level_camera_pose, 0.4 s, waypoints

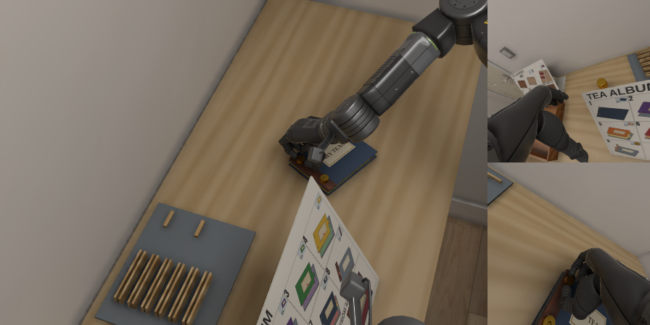R 100 1092 888, 0 100 0, -77 0 64, 10, tips 18 29 106, 17 65 108, 7 43 74, -10 40 66, -22 39 59. L 31 798 240, 0 100 0, 99 0 13, 96, tips 15 12 123, 21 -106 124, 4 -106 125, -13 -107 122, -28 -104 102. Base. Camera 1116, -2 78 63, 100 2 0
R525773472500600500423500564010t500500500i500500500m500500500r500500500l500500500 L508699310500600500599500513096t500500500i500500500m500500500r500500500l500500500 B500500500

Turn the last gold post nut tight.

R525773473500600500423500564005t500505500i501495500l501500499
